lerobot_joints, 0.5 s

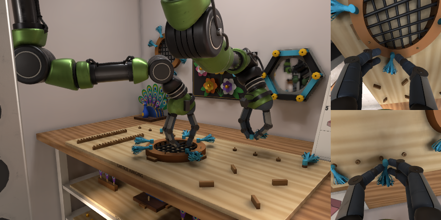R joints -12 26 61 -33 -94 -76, 606 -159 823, 1 10 -99, 4 99 10, 6, tips 0 -12 145, 12 12 147, -12 10 147. L joints -38 -6 99 -12 -56 -161, 414 -15 815, -3 1 -100, 92 -38 -3, 31, tips 0 29 149, 12 -19 147, -12 -19 147. Torso joints 694. Base. Camera -181 -543 1048, 70 70 -17, 70 -71 -2
{"right_j1.pos": -11.7, "right_j2.pos": 25.6, "right_j3.pos": 60.6, "right_j4.pos": -33.0, "right_j5.pos": -94.3, "right_j6.pos": -75.8, "right_grip.pos": 5, "right_thumb_x.pos": 0.0, "right_thumb_y.pos": -12.1, "right_thumb_z.pos": 144.9, "right_index_x.pos": 11.5, "right_index_y.pos": 12.2, "right_index_z.pos": 146.6, "right_middle_x.pos": -11.5, "right_middle_y.pos": 9.8, "right_middle_z.pos": 146.6, "left_j1.pos": -38.0, "left_j2.pos": -5.8, "left_j3.pos": 99.1, "left_j4.pos": -11.8, "left_j5.pos": -56.5, "left_j6.pos": -161.2, "left_grip.pos": 25, "left_thumb_x.pos": 0.0, "left_thumb_y.pos": 29.2, "left_thumb_z.pos": 149.2, "left_index_x.pos": 11.5, "left_index_y.pos": -19.0, "left_index_z.pos": 146.8, "left_middle_x.pos": -11.5, "left_middle_y.pos": -18.8, "left_middle_z.pos": 146.6, "t1.pos": 693.6, "forward.pos": 0.0, "left.pos": 0.0, "turn_left.pos": 0.0}

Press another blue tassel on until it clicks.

{"right_j1.pos": -14.2, "right_j2.pos": 12.1, "right_j3.pos": 81.4, "right_j4.pos": -10.7, "right_j5.pos": -112.4, "right_j6.pos": -29.8, "right_grip.pos": 0, "right_thumb_x.pos": 0.0, "right_thumb_y.pos": -3.5, "right_thumb_z.pos": 141.2, "right_index_x.pos": 11.5, "right_index_y.pos": 4.0, "right_index_z.pos": 143.3, "right_middle_x.pos": -11.5, "right_middle_y.pos": 2.5, "right_middle_z.pos": 143.7, "left_j1.pos": -24.8, "left_j2.pos": -1.9, "left_j3.pos": 96.0, "left_j4.pos": -24.8, "left_j5.pos": -64.4, "left_j6.pos": -137.3, "left_grip.pos": 18, "left_thumb_x.pos": 0.0, "left_thumb_y.pos": 21.2, "left_thumb_z.pos": 146.2, "left_index_x.pos": 11.5, "left_index_y.pos": -19.1, "left_index_z.pos": 146.8, "left_middle_x.pos": -11.5, "left_middle_y.pos": -18.7, "left_middle_z.pos": 146.5, "t1.pos": 694.2, "forward.pos": 0.1, "left.pos": 0.0, "turn_left.pos": 0.0}
